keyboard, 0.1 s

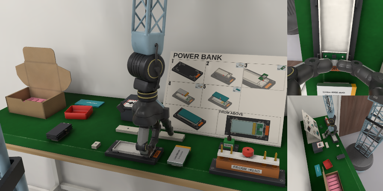R -6 514 828, 0 100 0, 38 0 92, 6, tips 0 -17 158, 30 115 164, 0 13 160, -30 115 165. Camera 540, -2 37 93, 100 5 0

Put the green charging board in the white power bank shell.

> x2 thumb 0 -2 2 middle 0 1 1
